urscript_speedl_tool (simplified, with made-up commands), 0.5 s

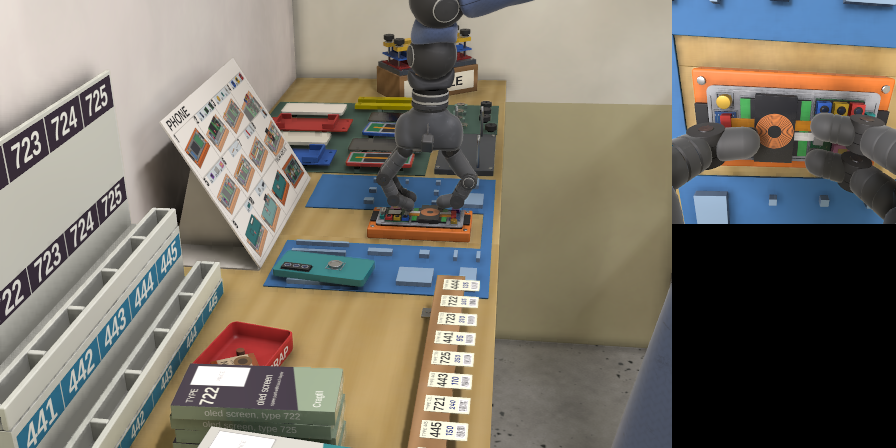R 131 616 1421, -3 100 1, -98 -3 19, 35, tips 0 -29 158, 15 29 161, -15 28 161. Camera 657, -1 41 91, 100 4 0

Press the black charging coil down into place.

speedl(in_tool([-0.001, 0.040, 0.005, -0.19, 0.00, 0.00]), a=5)
rq_move(197)
set_thumb([0.000, 0.000, 0.000])
set_index([0.000, -0.002, 0.000])
set_middle([0.000, 0.000, -0.002])
